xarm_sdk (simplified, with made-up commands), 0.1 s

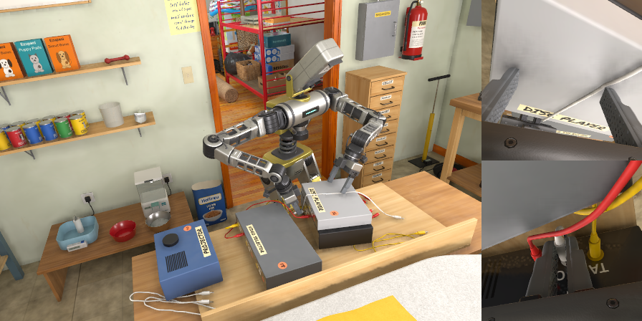R 328 -329 59, 22 32 -92, -83 56 -1, 10. L 410 -185 154, -15 -46 -87, 94 -35 3, 87. Base. Camera 1094 -1130 897, -72 51 -47, 61 78 -10
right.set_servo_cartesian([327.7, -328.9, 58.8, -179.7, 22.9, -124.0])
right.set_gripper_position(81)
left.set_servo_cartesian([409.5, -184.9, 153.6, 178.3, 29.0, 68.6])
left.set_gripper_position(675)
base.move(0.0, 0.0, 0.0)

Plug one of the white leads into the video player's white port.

right.set_servo_cartesian([332.3, -322.5, 53.8, -179.9, 22.9, -123.8])
right.set_gripper_position(1)
left.set_servo_cartesian([412.3, -182.1, 140.7, 180.1, 28.0, 70.1])
left.set_gripper_position(677)
base.move(0.0, 0.1, 0.0)
